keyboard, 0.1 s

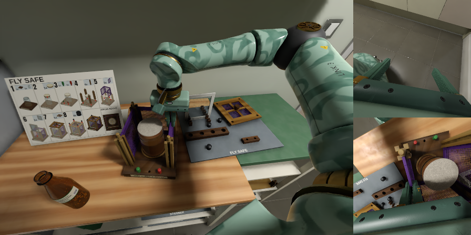R -20 342 325, 0 100 0, -100 0 5, 5. L -223 883 -388, 32 71 -63, -93 13 -34, 110. Base. Head -27 44. Camera 1350, 0 70 72, 100 0 0

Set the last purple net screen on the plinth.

R> f3
